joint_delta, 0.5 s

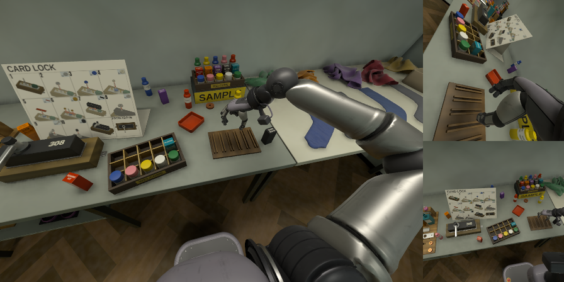R joints 129 72 66 113 -69 -61 -10, 459 -172 131, 1 0 -100, 66 75 1, 45, tips 13 10 105, 20 68 105, 5 68 105, -8 34 55. Torso joints 626. Base. Head -13 52. Camera 124 -18 493, 61 -13 -78, -22 -98 0

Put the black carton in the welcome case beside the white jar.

R560646472508352419648501t500500500i500500500m500500500r499500500 B500500500
